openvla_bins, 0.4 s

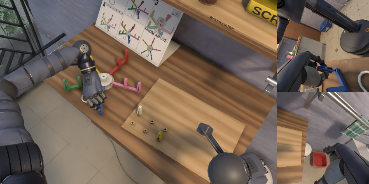R 249 215 682, -4 56 83, 91 -31 26, 96, tips 15 -12 123, 21 106 124, 4 106 125, -13 107 122, -28 104 102. L -152 43 1035, 39 60 70, 5 -77 64, 0, tips 22 -44 122, 23 -72 128, 5 -37 72, -10 -40 66, -21 -39 60. Camera 957, 4 -56 -83

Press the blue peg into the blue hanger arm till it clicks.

128 128 128 128 128 128 255 128 128 128 128 128 128 128 128 128 128 128 128 128 128 128 128 130 132 120 127 128 0 128 128 128 128 128 128 128 128 128 128 128 128 128 128 128
